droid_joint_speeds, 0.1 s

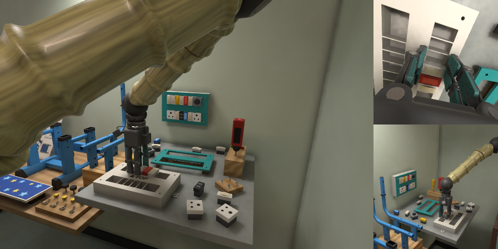R joints 129 32 46 123 -70 -57 -29, 599 -96 59, 0 0 -100, 98 19 0, 44. Torso joints 585. Base. Camera 103 -576 394, 84 47 -25, 50 -87 3

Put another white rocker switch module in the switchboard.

[0.00, 0.00, 0.00, 0.00, 0.00, 0.00, 0.00, 0.52, 0.000, 0.000, 0.000, 0.00]
